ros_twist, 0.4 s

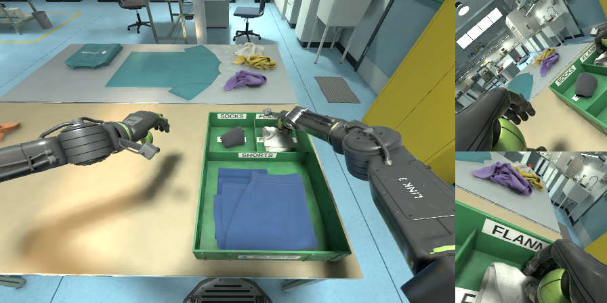R 734 -228 840, 15 10 -98, 96 -26 12, 6, tips 10 40 122, 22 59 125, 4 62 126, -13 59 122, -28 60 109. L 484 195 1040, 33 -8 -94, -91 24 -34, 50, tips 15 -14 125, 21 -79 125, 4 -79 125, -13 -79 122, -28 -82 109. Base. Head 0 50. Camera 101 1 1441, 64 0 -77, 0 -100 0

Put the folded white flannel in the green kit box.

right_twist: {linear: {x: -0.005, y: 0.000, z: 0.001}, angular: {x: 0.00, y: 0.00, z: 0.00}}
right_gripper: {position: 0.031}
right_thumb: {thumb_x: 0.009, thumb_y: -0.036, thumb_z: 0.002}
right_index: {index_x: -0.002, index_y: 0.017, index_z: 0.001}
right_middle: {middle_x: 0.000, middle_y: 0.016, middle_z: 0.000}
right_ring: {ring_x: 0.000, ring_y: 0.016, ring_z: 0.001}
right_little: {little_x: 0.001, little_y: 0.015, little_z: 0.000}
left_twist: {linear: {x: 0.000, y: 0.000, z: 0.000}, angular: {x: 0.00, y: 0.00, z: 0.00}}
left_gripper: {position: 0.050}
left_thumb: {thumb_x: 0.000, thumb_y: 0.000, thumb_z: 0.000}
left_index: {index_x: 0.000, index_y: 0.000, index_z: 0.000}
left_middle: {middle_x: 0.000, middle_y: 0.000, middle_z: 0.000}
left_ring: {ring_x: 0.000, ring_y: 0.000, ring_z: 0.000}
left_little: {little_x: 0.000, little_y: 0.000, little_z: 0.000}
cmd_vel: {linear: {x: 0.000, y: 0.000}, angular: {z: 0.000}}
head: {pan: 0.00, tilt: 0.00}
